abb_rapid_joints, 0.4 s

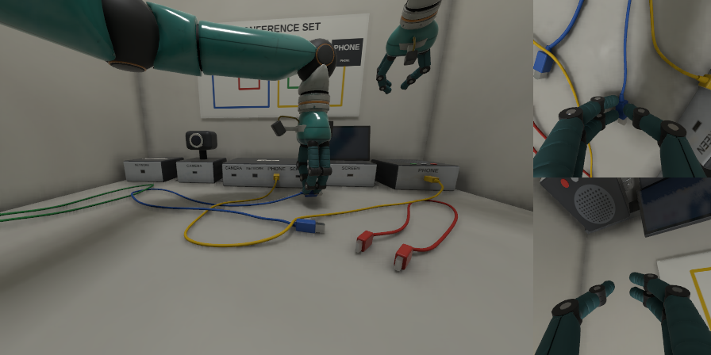R joints 132 49 -90 61 71 -63 -33, 795 -172 1130, 77 -12 -62, 16 99 1, 20, tips 0 -19 146, 12 18 147, -12 18 147. L joints 113 39 -77 77 94 -89 -90, 563 40 887, 0 1 -100, 89 46 0, 5, tips 0 10 144, 12 -13 146, -12 -12 146. Torso joints 402. Base. Head 16 12. Camera 188 26 983, 94 27 -21, 27 -96 0
T_ROB_R: MoveAbsJ [132.0,48.6,-90.2,60.5,70.9,-63.4,-32.9], vmax, fine, tool0;
T_ROB_R: g_MoveTo 19.8;
T_ROB_R: Set_thumb [0.0,-19.0,145.8];
T_ROB_R: Set_index [11.5,18.0,146.7];
T_ROB_R: Set_middle [-11.5,17.8,147.0];
T_ROB_L: MoveAbsJ [112.8,39.4,-76.9,77.1,94.1,-89.0,-90.2], vmax, fine, tool0;
T_ROB_L: g_MoveTo 5.1;
T_ROB_L: Set_thumb [0.0,10.2,143.7];
T_ROB_L: Set_index [11.5,-12.5,145.9];
T_ROB_L: Set_middle [-11.5,-11.6,146.2];
Set_torso [402.3];
Set_base [0.0,0.0,0.0];
Set_head [16.0,12.1];

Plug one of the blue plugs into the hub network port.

T_ROB_R: MoveAbsJ [131.8,48.3,-90.1,59.8,71.1,-63.3,-33.3], vmax, fine, tool0;
T_ROB_R: Set_thumb [0.0,-19.9,145.0];
T_ROB_R: Set_index [11.5,17.7,147.0];
T_ROB_R: Set_middle [-11.5,18.4,147.2];
T_ROB_L: MoveAbsJ [110.5,38.4,-77.6,76.5,92.4,-87.0,-90.5], vmax, fine, tool0;
T_ROB_L: g_MoveTo 0.0;
T_ROB_L: Set_thumb [0.0,5.7,142.4];
T_ROB_L: Set_index [11.5,-8.3,144.9];
T_ROB_L: Set_middle [-11.5,-7.1,145.1];
